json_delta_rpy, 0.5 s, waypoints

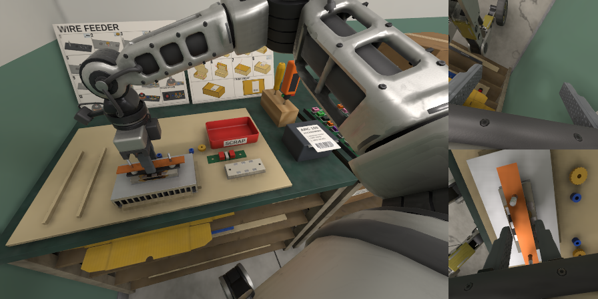R 433 -23 100, 0 0 -100, 96 -30 0, 33. L 20 375 246, 0 0 -100, 0 100 0, 110. Base. Head -30 45. Camera 110 -41 409, 61 -36 -70, -51 -86 0

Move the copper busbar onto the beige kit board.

{"right": {"position": {"x": -0.1, "y": -0.1, "z": 12.8}, "grip": 0.00}}
